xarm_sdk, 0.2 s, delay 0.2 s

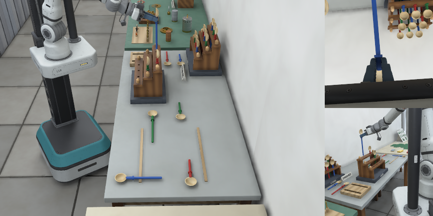R 531 408 1236, 45 80 -39, -87 49 0, 11. Base. Camera 2025 -464 1969, -68 42 -60, 52 85 0
arm.set_servo_cartesian([531.0, 408.4, 1236.5, -179.9, 67.2, -119.4])
arm.set_gripper_position(83)
base.move(0.0, 0.0, 0.0)

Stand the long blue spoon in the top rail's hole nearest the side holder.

arm.set_servo_cartesian([530.8, 408.4, 1221.6, -179.9, 67.3, -118.4])
arm.set_gripper_position(0)
